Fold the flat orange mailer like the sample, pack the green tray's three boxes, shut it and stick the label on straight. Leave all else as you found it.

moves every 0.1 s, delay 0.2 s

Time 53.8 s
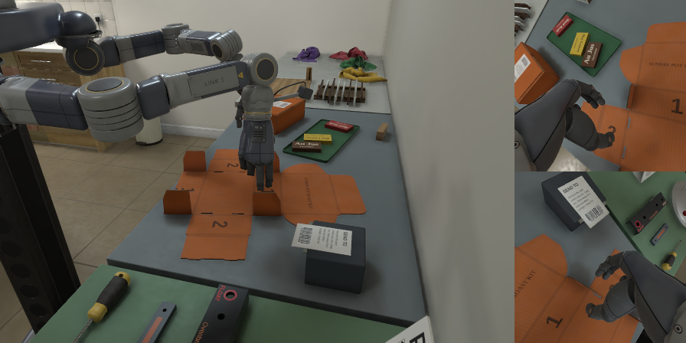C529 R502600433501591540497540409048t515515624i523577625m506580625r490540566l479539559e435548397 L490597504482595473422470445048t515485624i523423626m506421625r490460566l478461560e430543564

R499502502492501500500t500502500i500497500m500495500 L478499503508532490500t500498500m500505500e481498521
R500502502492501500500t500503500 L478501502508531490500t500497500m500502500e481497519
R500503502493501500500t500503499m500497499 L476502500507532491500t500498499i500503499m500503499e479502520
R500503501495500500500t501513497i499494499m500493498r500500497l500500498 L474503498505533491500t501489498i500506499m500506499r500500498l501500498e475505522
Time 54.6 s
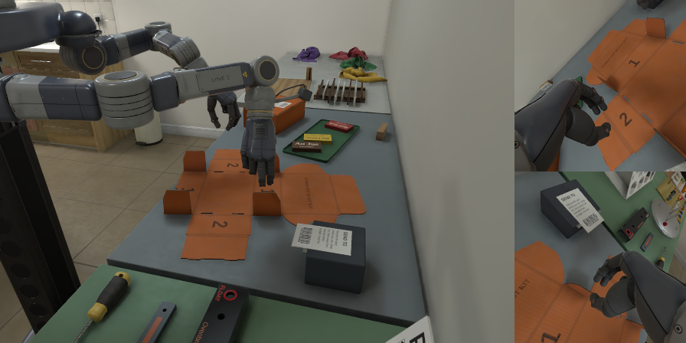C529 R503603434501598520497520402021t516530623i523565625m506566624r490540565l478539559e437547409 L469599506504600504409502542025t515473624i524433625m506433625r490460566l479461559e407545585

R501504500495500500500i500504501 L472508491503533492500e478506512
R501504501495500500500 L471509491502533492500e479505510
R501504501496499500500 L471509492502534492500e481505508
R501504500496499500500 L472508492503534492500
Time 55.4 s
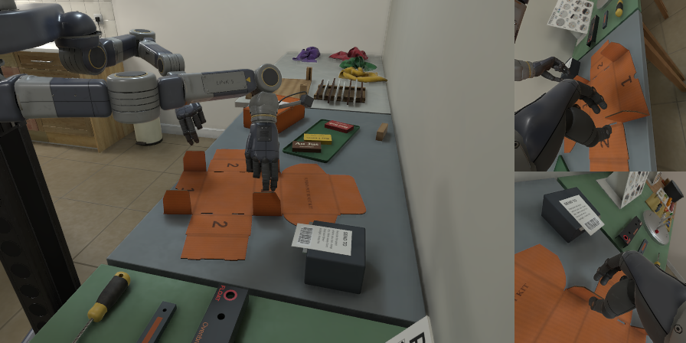C529 R505607435500600508497508400029t514525624i523569626m506568625r490540566l478539559e437549420 L447606499527596496481509598028t515475624i524432625m506432626r490460566l479461560e392551593

L492502498501509498500
R498500499
hold
hold
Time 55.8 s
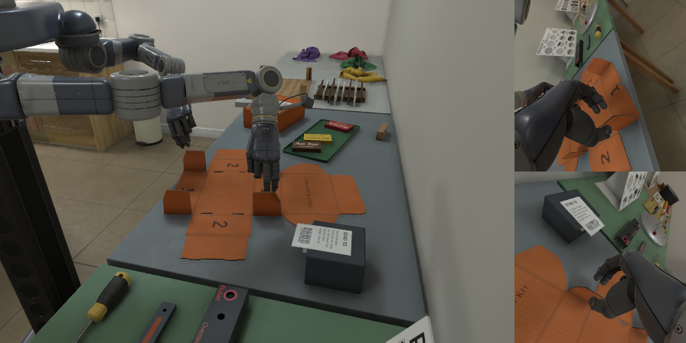C529 R506607436500600505497505400029t514525624i523569626m506568625r490540566l478539559e437550424 L443607498531595491502509600028t515475624i524432625m506432626r490460566l479461560e389555593

hold
hold
R498499498
hold
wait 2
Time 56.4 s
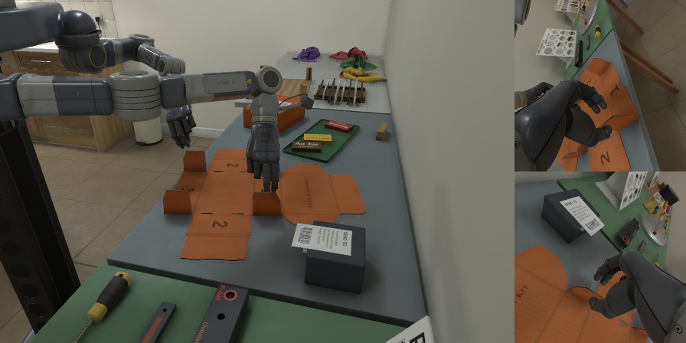C529 R506607435500600505497505400029t514525624i523569626m506568625r490540566l478539559e437550423 L443607498531595491501509600028t515475624i524432625m506432626r490460566l479461560e389555593

R498511499500499500500 L502511496
R498522498 L505523494
R498526498 L505525495
R499521500 L502521498
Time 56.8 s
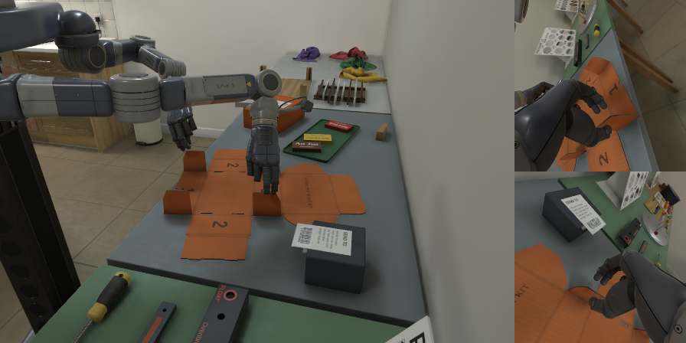C529 R505611435500600505498505400029t514525624i523569626m506568625r490540566l478539559e437551423 L444611497531595491501509600028t515475624i524432625m506432626r490460566l479461560e390556593

R498511500 L500512499
R498503499
hold
hold
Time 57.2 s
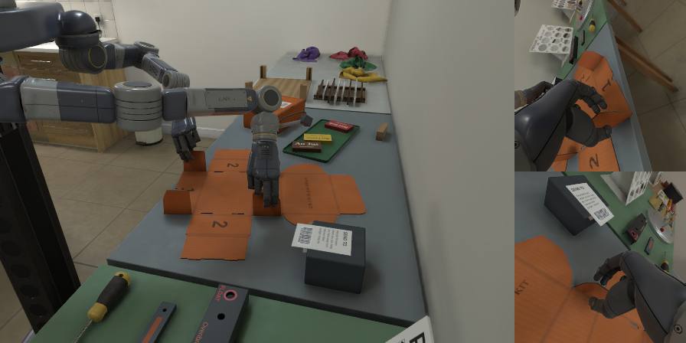C529 R506618435500600505498505400029t514525624i523569626m506568625r490540566l478539559e436556425 L445619496530595491501509600028t515475624i524432625m506432626r490460566l479461560e392562591

hold
R498499499
hold
L500499499
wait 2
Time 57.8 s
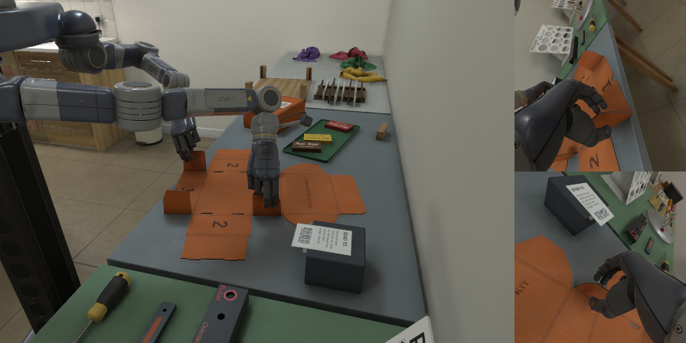C529 R506618435500600505498505400029t514525624i523569626m506568625r490540566l478539559e436556425 L445618496531595491501509600028t515475624i524432625m506432626r490460566l479461560e392562591

hold
Rt501506500i500494500m500496500 Lt500495500i500505500m500506500
hold
Ri500494500m500496500 Lt500495500i499506500m500506500
Rt500504500i500494500m500495500 Lt500496500i499506500m500506500
Rt500504500i500494500 Lt500496500i500506500m500506500
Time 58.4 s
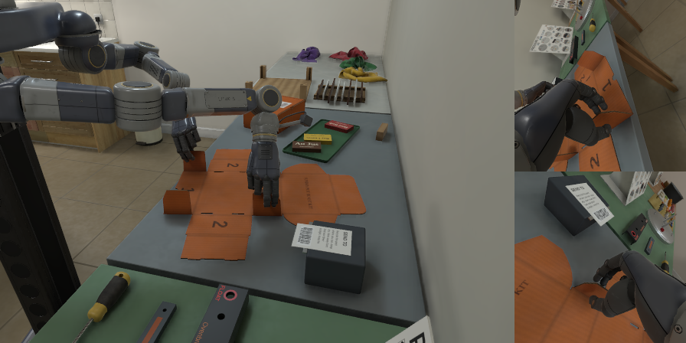C529 R506618435500600505498505400021t515529624i523565626m506566625r490540566l478539559e436556425 L446618496531595491501509600022t515472624i524435626m506436626r490460566l479461560e392562591

Rt500504500i500494500m500495500 Lt500496500i500506500m500506500
Rt500504500i500493499m500495500 Lt500496500i500506500m500506500
Rt500504500i500494499m500495500 Lt500496500i500506500m500506500
Rt500504500i500494500m500495500 Lt500496500i500506499m500505499
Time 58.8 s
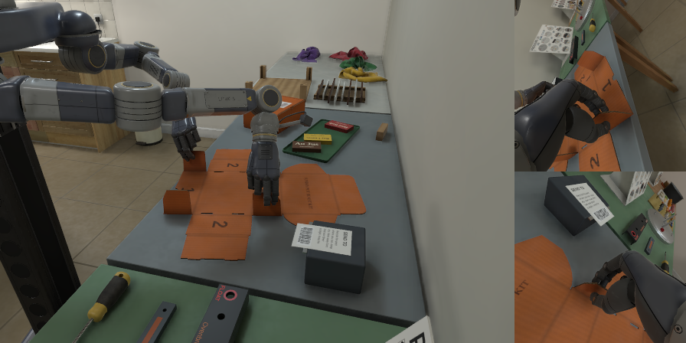C529 R506618435500600505498505400011t515533624i524558626m506561625r490540566l478539559e436556425 L446618496531595491501509600010t515467624i524442626m506443626r490460566l479461560e392562591

Rt500504500m500495500 Lt500496500
Rt499500500i500501500m500495500 Lt500499499i500501499
Rt500507498i499494498m500497499r500500499 Lt502484494i498507497m499508496r500500498l500500499
Rt502523490i496487494m499492494r500500497l501500498 Lt504469485i496515493m498515491r500500497l500500497
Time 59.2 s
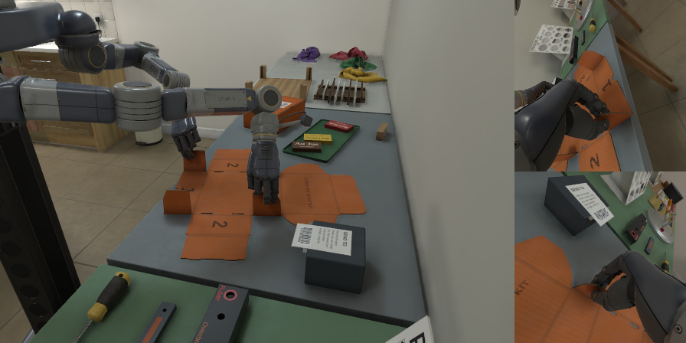C529 R506618435500600505498505400002t515537625i524553626m506555625r490540566l478539559e436556425 L446618496531595491501509600001t515464625i524448625m506448626r490460566l479461560e392562591

Rt505538480i495481491m499486490 Lt506460477i494520490m498520487
Rt506542475i494480489m499485490r500500497l501501497 Lt505462478i494518491r500500497
Ri495479489r500500497 Lt505461478r500500497l501499498
Rt506540476m500485491r500500497l501500498 Lt506462478i493518491l501499498
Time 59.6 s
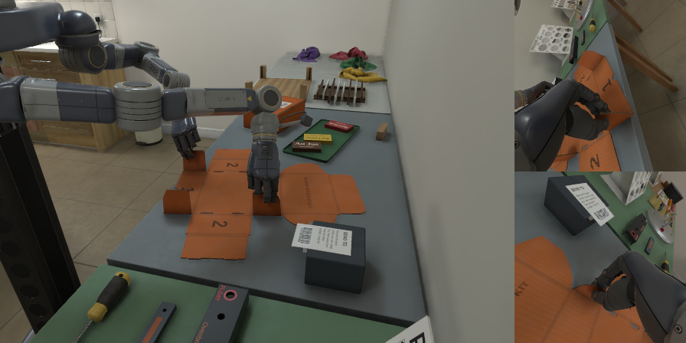C529 R506618435500600505498505400000t515538624i522550625m505550623r490540564l479539558e436556425 L446618496531595491501509600000t516462624i526450624m507449625r490460564l479461557e392562591

Rt506539477r500500497l500500498 Li494519490m498520487r500500497l501499498
Rr500500497l500500498 Lr500500497l500500498
hold
Rr500501497l500501498 Lr500499497l500500498
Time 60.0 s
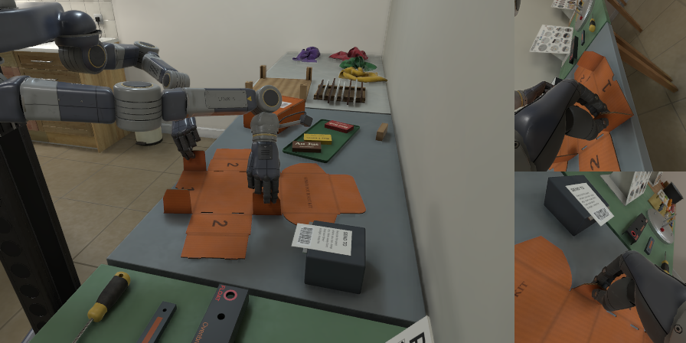C529 R506618435500600505498505400000t515539624i524551626m506551623r490540561l479540555e436556425 L446618496530595491502509600000t515461623i524450625m506449625r490460561l479460555e392562591

hold
hold
R496498499499500493500m498485491r500501499l500501498 L501498500501500506500r499499499l500499498e511494497
R493497499499500487500e502496460 L504497500501500512500
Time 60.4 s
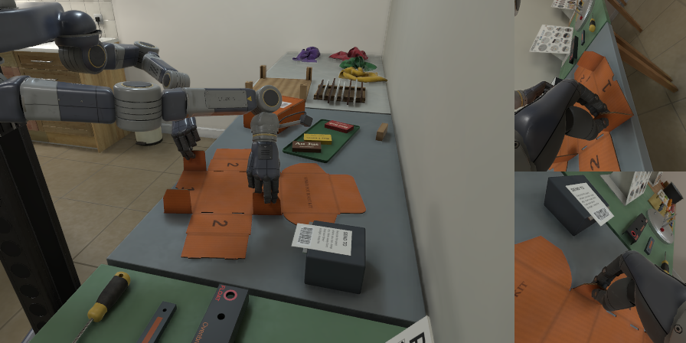C529 R506618435500600505498505400000t515539624i524551626m506551623r490541558l479541553e436556425 L446618496530595491501509600000t515461623i524450625m506449625r491459557l479460553e392562591

R492497498500500485500e499495460 L506496498501499514500
R491497499500500484500i493477488r499501499e498497468 L506496498501499516500m498520488r500498499
R491497501499500484500e497499476 L506496500501500517500
R491497501499500483500e496500478 L506496500501500516500
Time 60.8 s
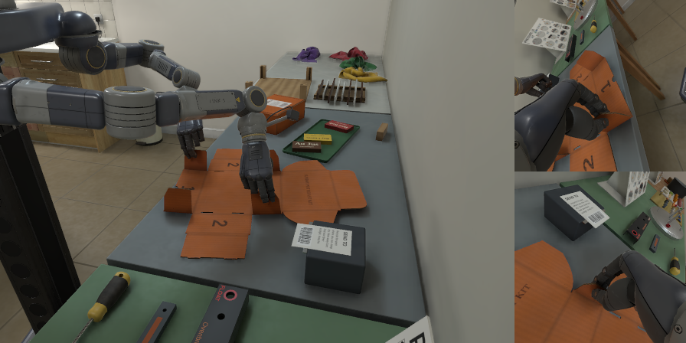C529 R504618435518598504499505400000t515539624i524551626m507551623r490542557l478542551e437554412 L447618496513599492499508600000t515461623i524450625m506449625r490459556l478459551e398560589

R490497501500500483500e496501480 L508496499501500516500
R488497500500499483500e495501480 L510496499500500517500
R487497500501499483500m498486493r500501499e496502484 L511496499500499517500
R487498500501499483500e496503486 L511498499500499517500
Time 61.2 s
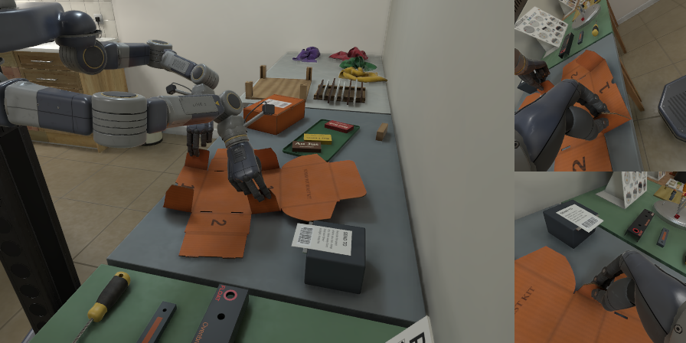C529 R501616436542590503500504400000t516539624i524551626m506550623r490542556l478542551e436554401 L450616496488599493498507600000t515461623i524450625m506449625r490457556l478459551e407559584

R486499500500499483500e495511487 L511498498500499517500
R486501501500499483500e491534488 L512499498500499517500
R487502501502498485500e484548483 L513500499499499515500
R486502500504496487500e480546482 L513502499498498512500
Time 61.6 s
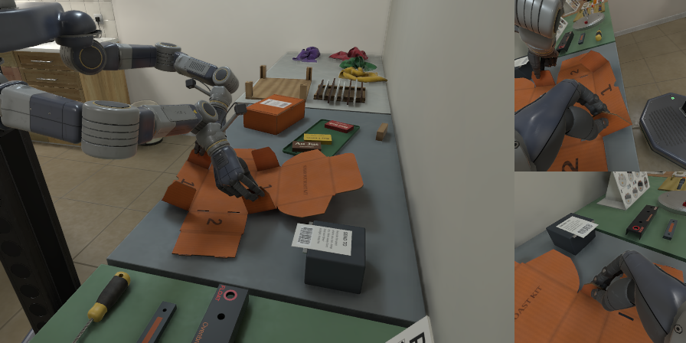C529 R497615435564577505503504400000t516539624i524551626m507550623r490543556l478542551e434556394 L454615496463593492496507600000t514461623i524450625m506448625r490457556l478459551e416560578

R485501499506493490500e478536479 L513503499497498509500
R485502499508491494500e476527475 L513504500496497505500
R489503500506492497500e482517481 L510504500497497502500m498521486
R494503501e492508492
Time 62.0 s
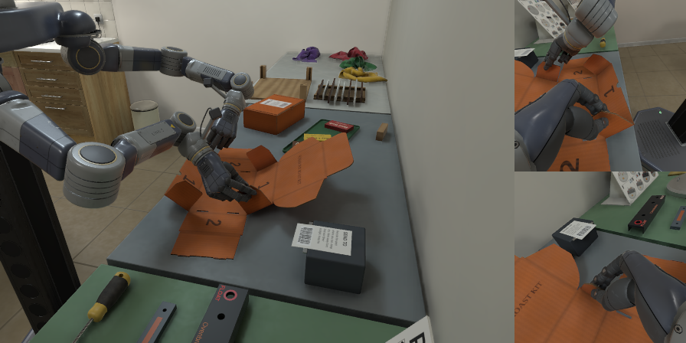C529 R492615435575564515510510401000t517539624i524551626m507551624r490543556l478542551e426574386 L459614496448585487493510599000t515461623i524450625m506448626r490457556l478459551e423563570

R497503502
hold
Lt507463479m498522485
Rt503538478m498487492 L501504500t506465480
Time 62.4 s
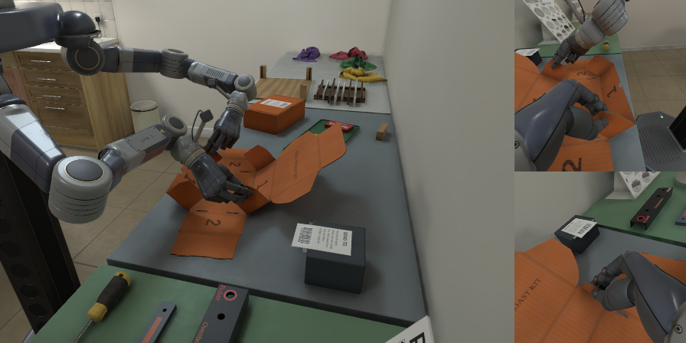C529 R490615435576562520515514402000t517539624i525551626m507551624r490543556l478542551e421578381 L461614496447583485491512599000t515460623i524450625m506448626r490457556l478459551e424565569

R493504504500502501500t503536480i493478489m498488493 L503505503500502498500t506467483i494517491m498521487
R487505506501504502500t502534482i493479490m498489494 L506505505499505498500t505469484m498520487
R484506505503501503500t502533483i493480490m499490494e491517502 L508506505498504497500t505470485i495516492m498519488
R484507504506495505500t502532484m500490495e481522493 L508507503497501497500t504471486
R485509502508492508500i493480491e477522488 L508507501496499496500t504472486i495516492
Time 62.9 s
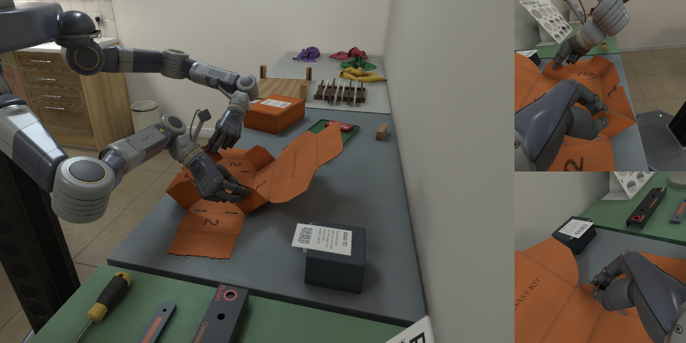C529 R488615435577561517511514402000t517539624i524552626m505551624r490543556l478542551e421580382 L462614497447584486495513599000t516461623i525450625m506448626r490457556l478459551e425565567

R486510503509491510500t500531485i492481491e478521490 L507508501496497495500t504473487i497516492m498519488
R486510504507492513500e482520496 L507508501496497495500t504474488
R487512505506494515500e487517502 L507509501496497495500
R489513505505496516500e494510505 L507509500496497494500
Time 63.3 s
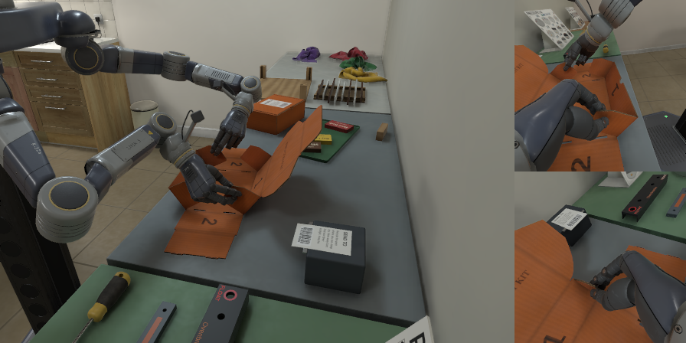C529 R482616436571564529516526405000t518539624i526552626m508553625r490543556l478542551e413588378 L466615497451585481495519598000t516460623i522449625m507447627r490457556l478459551e425567566

R490514506504496517500t501530485i492481491m497488492 L507509500496498494500t502475488
R493513506502496512500 L504508500498499495500
R496510506501497507500t504529487m497486492
Lt501476489i496516493
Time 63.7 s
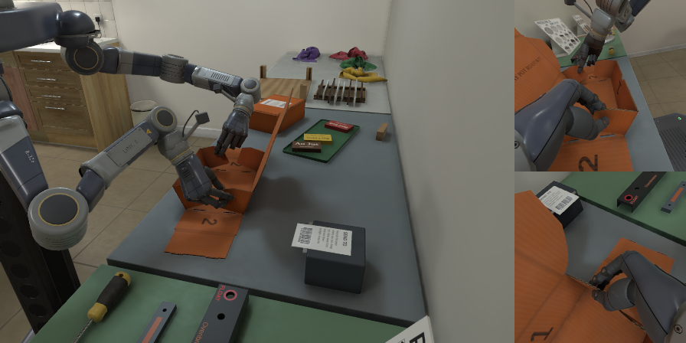C529 R477619436556574536513535407000t514539624i526552626m508554626r490543556l478542551e410593379 L469617497457586474494526596000t517460623i523449625m506447627r490457556l478459551e424569567

L500505500500499499500
Rt507528487m500485492
hold
R498508505 L500506500
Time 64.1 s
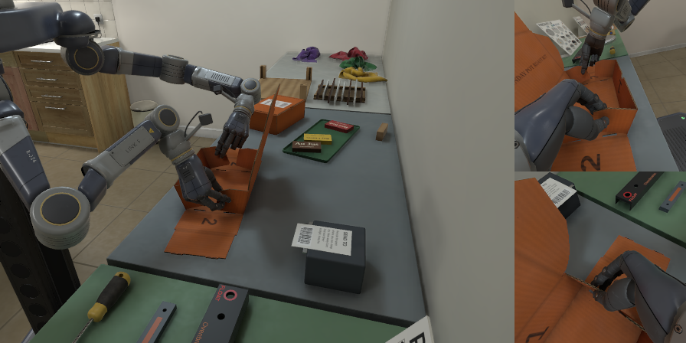C529 R477619436554576536512535407000t512539624i524552626m505555625r490543556l478542551e410593379 L469617497458587473494526596000t517460623i525449625m506447627r490457556l478459551e424569567

R495511506502499505500 L503507500499500497500
R493514507502500507500 L506509501498501495500
R492515507502501508500 L507511501497502495500
R492514507503501508500 L507511501497502495500
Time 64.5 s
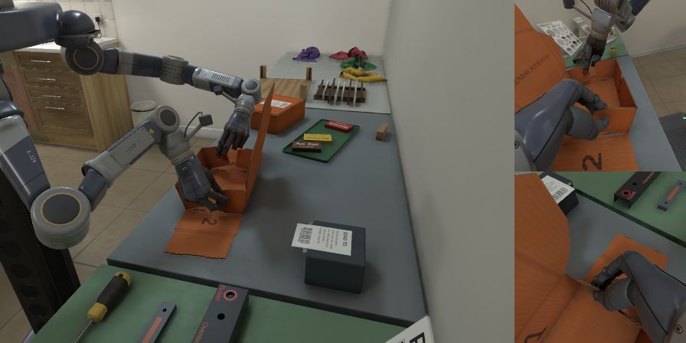C529 R475621436552578535510536407000t513539624i524552626m505555626r490543556l478542551e410593380 L471618498460587472495528596000t517460623i526449625m506447627r490457556l478459551e424570566

R495511506503499507500t507528487i495480491 L505512500498500495500t499476490m498519487
L502513499498498495500i493516492
Rt508529487m500484491 L500514499498498495500
L500515499499498496500
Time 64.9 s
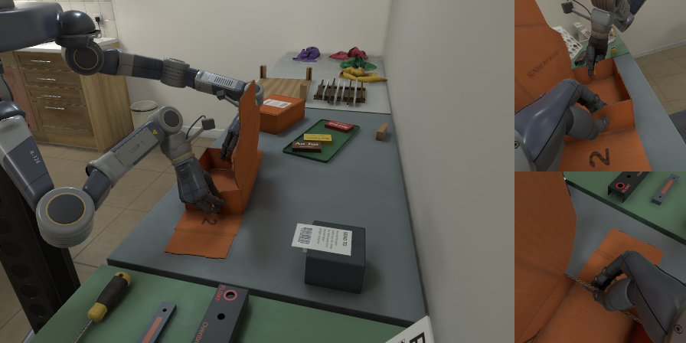C529 R474623437549580535505537407000t513539624i524552626m505555626r490543556l478542551e410594382 L473621497463588470498532595000t517460623i526449626m506448627r490457556l478459551e425572564

R498507505502498503500 L500515500500499498500t502473487i494513494m498516490
hold
hold
R501500500500500500500m505483490
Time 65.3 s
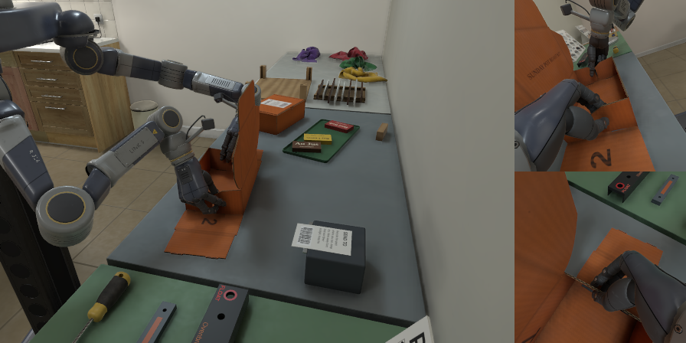C529 R473623437549580534505536407000t514538624i524552626m500555626r490543556l478542551e411594382 L473621497469589467498534594000t516460623i526449625m507447627r490457556l478459551e423574565

hold
hold
Rt505529487i494480490
hold
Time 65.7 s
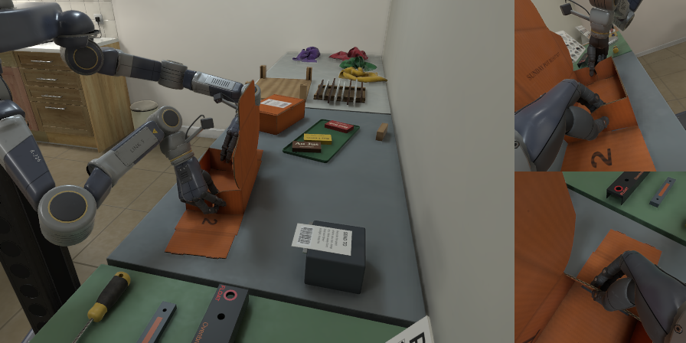C529 R474623437550580532505534406000t515538624i524552626m502555625r490543556l478542551e411594383 L474622497469589467499535594000t517459623i526448625m507447627r490457556l478459551e423574566

R500500500500500500500 L500513500
hold
hold
hold
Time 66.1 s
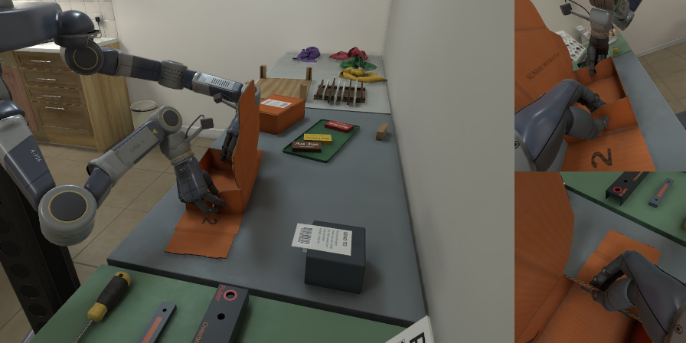C529 R473623437551580530504533406000t515538624i525551626m503554625r490543556l478542551e411594383 L474622497469589467499534594000t517459623i526449625m507447627r490457556l478459551e423574566

R501501501t503520492i495487494m502489494
Rt501505499i499497499m501497499
Rt500499500i500501500m500501500
Rt499498500i500502500m499503500
Rt500497500i500504500m499504500
Rt500495500i499506500m499506500r500499501l500500501
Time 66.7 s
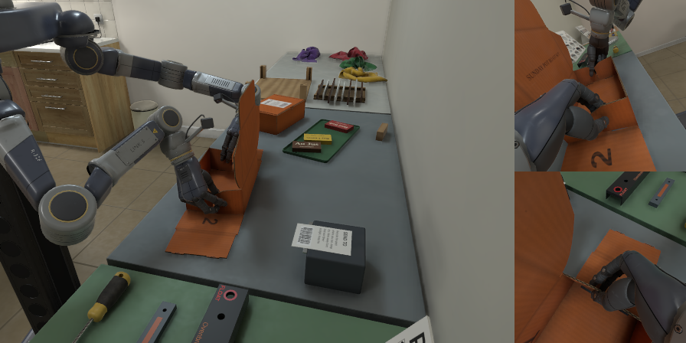C529 R474623437551580531504534406003t515536625i526553626m503555625r490543556l478542551e411594383 L474622497470589467499535594000t517459623i526449625m507447627r490457556l478459551e423574566

Rt500485499i499517499m501514500r500498504l500498504
Rt500485499i498518499m502513500r500499504l500499503
Rt500491500i499513499r500499507l501498505
Ri498505500m503504500r500499505l501500503
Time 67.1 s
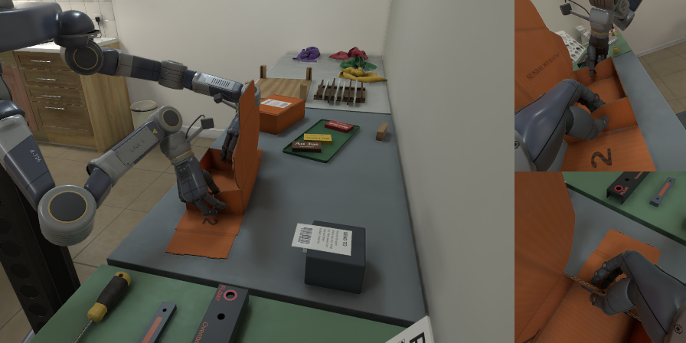C529 R474623437550580532505534406021t515528624i526563626m503565625r490541558l478541553e411594383 L474622497470589467499535594000t517459623i526448625m507447627r490457556l478459551e423574566

Rm502501500r500500504l500500503
Rr500500502l500500502
Rr500500502
hold
Rl501500501
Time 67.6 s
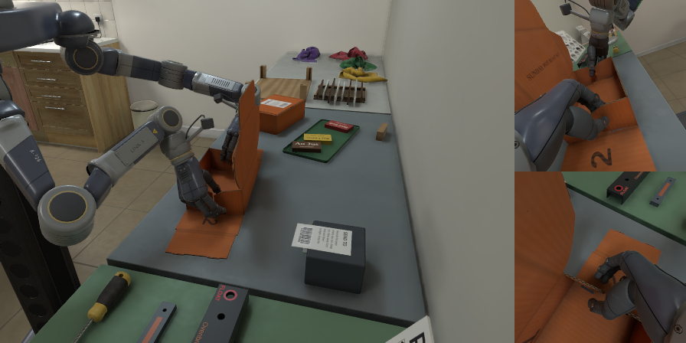C529 R474623437550580532505534406035t515522624i524572625m506572625r490541564l478540558e411594383 L474622497470589467499534594000t517459623i526448625m507447627r490457556l478459551e423574566

Rr500500501
hold
Rl500499501
hold
R501501500
R502501501
R502501501
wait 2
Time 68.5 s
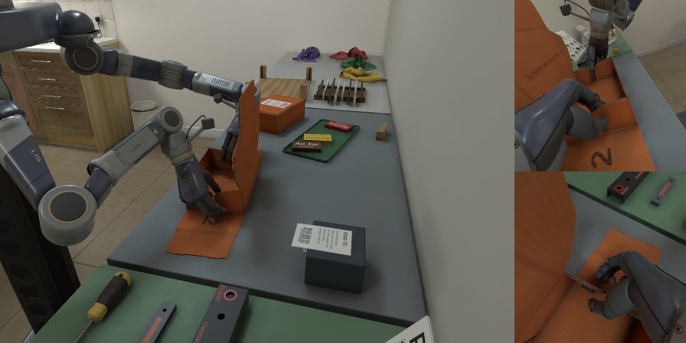C529 R474623437550580532505534406035t515522624i524572625m506572625r490540566l478539559e411594383 L474622497470589467499534594000t517459623i526448625m507447627r490457556l478459551e423574566

R499490502502500505500
R497479503504499510500
R497474501505499512500
R497474495506499512500e511485498
R493481482507498511500
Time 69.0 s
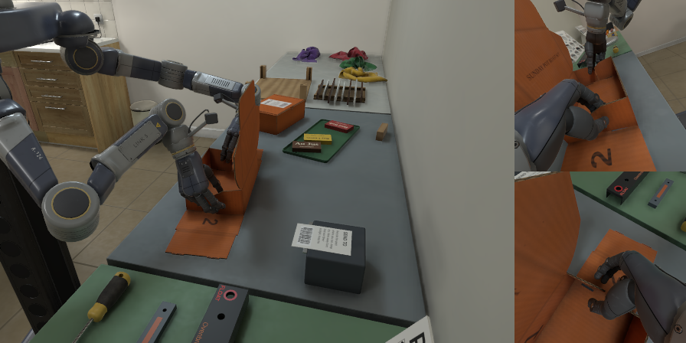C529 R473617438542583535502538408035t515522624i524572625m506572625r490540566l478539559e415591384 L474622497470589467499534594000t517459623i526448625m507447627r490457556l478459551e423574566

R487490468508498510500e485495473
R484498460509498510500e477490461
R485503457510498510500e472484456
R487512456509499510500e468482458
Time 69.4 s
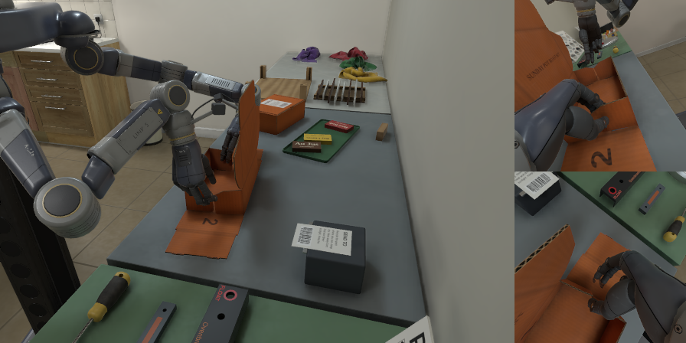C529 R469610431529585544498547412035t515522624i524572625m506572625r490540566l478539559e413588378 L474622497470589467499535594000t517459623i526448625m507447627r490457556l478459551e423574566

R490519457507500509500e468480464
R493522461505500508500e472485473
R495521467504500506500e478496485
R497516476503500505500
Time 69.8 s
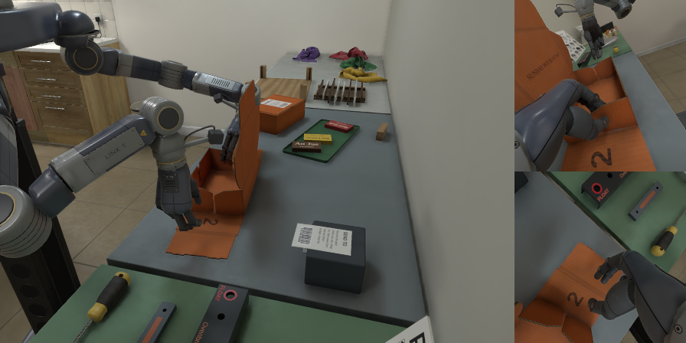C529 R463615412516582555491557418035t515522624i524572625m506572625r490540566l478539559e400580360 L474622497470589467499534594000t517459623i526448625m507447627r490457556l478459551e423574566

R498510485502499503500
R499505494
R500502499
hold
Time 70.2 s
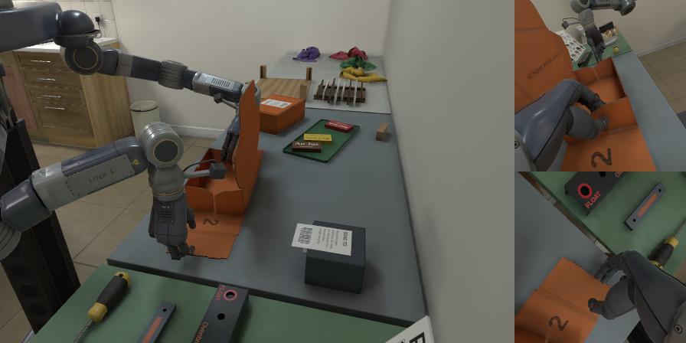C529 R461622401510580560488561421035t515522624i524572625m506572625r490540566l478539559e393580356 L474622497470589467499534594000t517459623i526448625m507447627r490457556l478459551e423574566

hold
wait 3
R500499501
hold
hold
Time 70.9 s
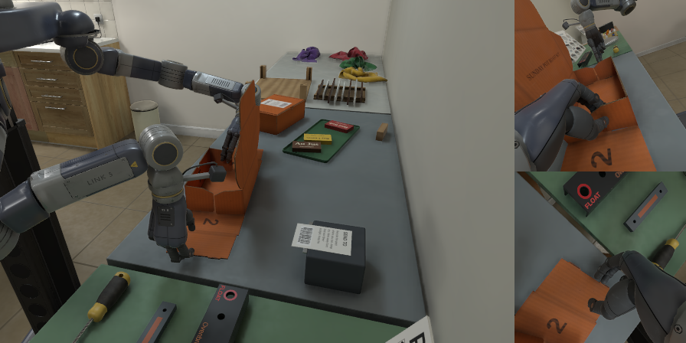C529 R461622401510580560488560421035t515522624i524572625m506572625r490540566l478539559e392580356 L474622497470589467499534594000t517459623i526448625m507447627r490457556l478459551e423574566

hold
R505506497500500501500
R508511494
R506512496
R502510499
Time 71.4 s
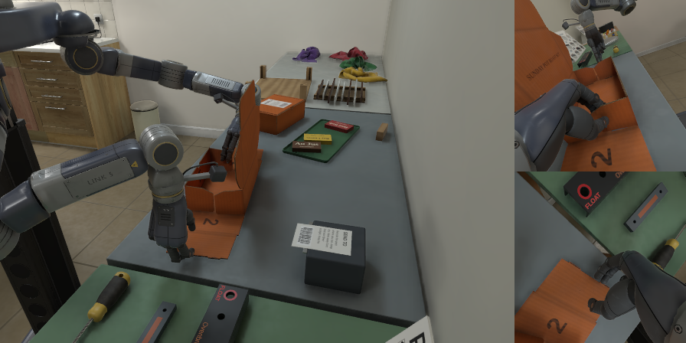C529 R461623400509580560488560421035t515522624i524572625m506572625r490540566l478539559e393580356 L474622497470589467499534594000t517459623i526448625m507447627r490457556l478459551e423574566

R501506503499500500500
R501502505
R501502508
R502502509
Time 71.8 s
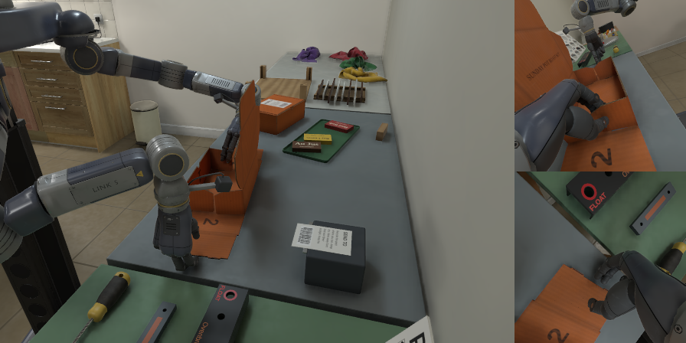C529 R463627399509580559487560421034t515522624i523571625m506571625r490540566l478539559e393582357 L474622497470589467499534594000t517459623i526448625m507447627r490457556l478459551e423574566

R502501509m500502501
R501501508502500500500e501500500
R501500506509500499500e493504498
R500499503516500498500
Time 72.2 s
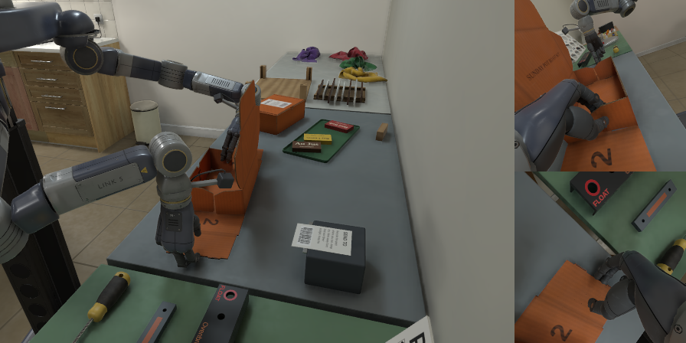C529 R463627402509581558487559420035t515522624i523572625m506572625r490540566l478539559e395582358 L474622497470589467499534594000t517459623i526448625m507447627r490457556l478459551e423574565

R500499501519500497500i500499500m501497500
R500498501520499496500m500496500
R500496502520499496500m500495500
R501495503519500497500
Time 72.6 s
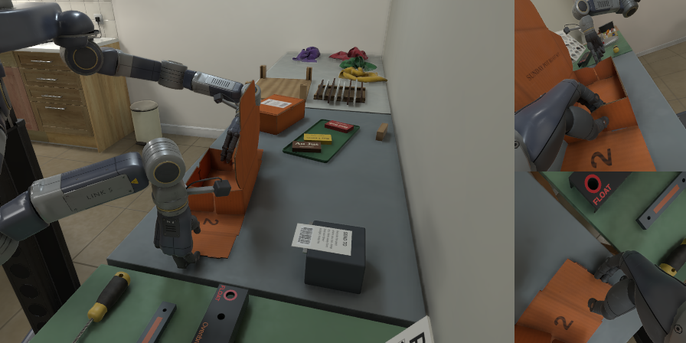C529 R463625401511569571488572432037t515522624i524572626m506575626r490540566l478539559e390585356 L474622497470589467498534594000t517459623i526448625m507447627r490457556l478459551e423574565

R501496505513500498500m500493499
Rm500491499
Rm500491499
Rm500491499
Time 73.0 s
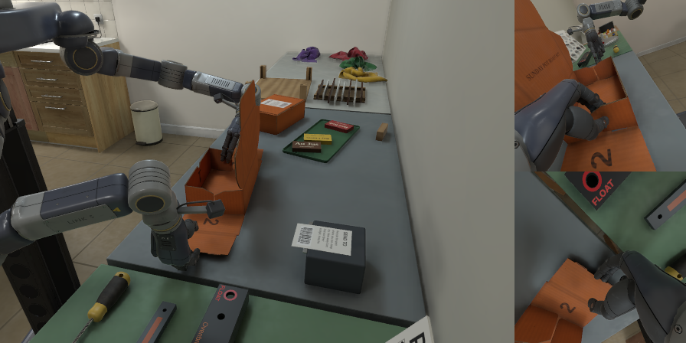C529 R463622400513551585491586450037t515522624i524572626m506576626r490540566l478539559e384589357 L474622496470589467498534594000t517459623i526449625m507447627r490457556l478459550e423574566

hold
R501499509503500499500m500494499
R501494510506500499500m500496500
R501490511508499499500m500498501e499501500
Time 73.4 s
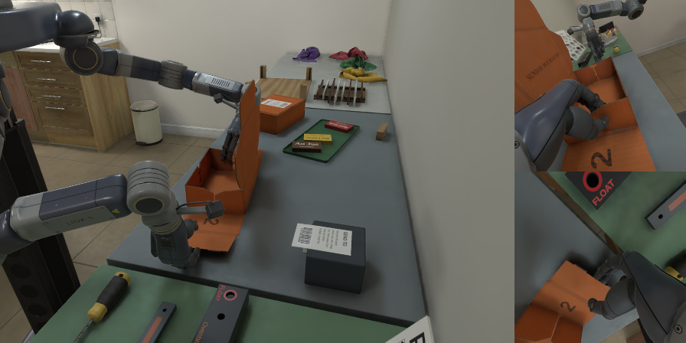C529 R463622400513550585492586451034t515522624i524571625m506570624r490540566l478539559e384590357 L474622497470589467498534594000t517459623i526449625m507447627r490457556l478459550e423574566

R502488512506499499500m500500502e501498499
R502487514m500503503
R502485517m500506504
R502486519m500508504
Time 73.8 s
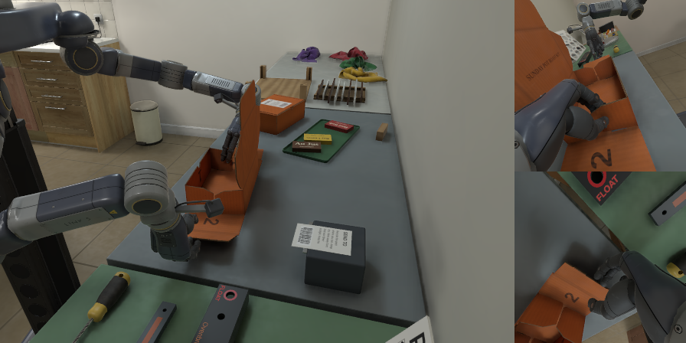C529 R464618402513544589493590457031t515522624i524571625m506564622r490540566l478539559e383589357 L474622497470589467498534594000t517459623i526449625m507447627r490457556l478459551e423574566

R503488521m500509504
R503490522m500510504
R503492524499500500500m500512505
R503494525497500501500m501513505
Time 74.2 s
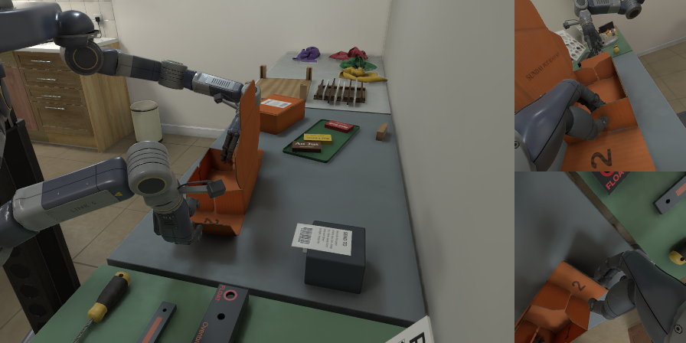C529 R464612408513543589493590457031t515522624i524571625m506564623r490540566l478539559e387587357 L474622497470589467498534594000t517459623i526448625m507447627r490457556l478459551e423574566

R503496526494500501500m501515504
R504498527492500501500m501515504e520489504
R504502527492500502500m501515503e522488505
R504504525492500501500
